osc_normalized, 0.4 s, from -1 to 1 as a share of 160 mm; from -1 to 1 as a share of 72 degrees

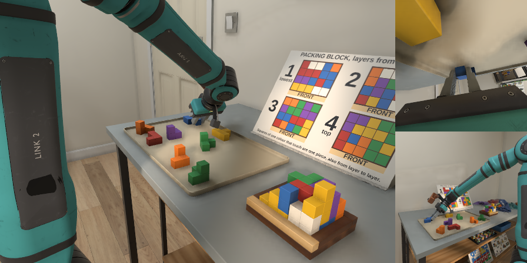R 644 156 22, 24 67 -71, -94 34 0, 24. Camera -19 -463 321, 68 64 -35, 68 -73 0

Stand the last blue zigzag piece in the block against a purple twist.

[-0.002, -0.007, 0.048, 0.000, 0.000, 0.000, 0.99]
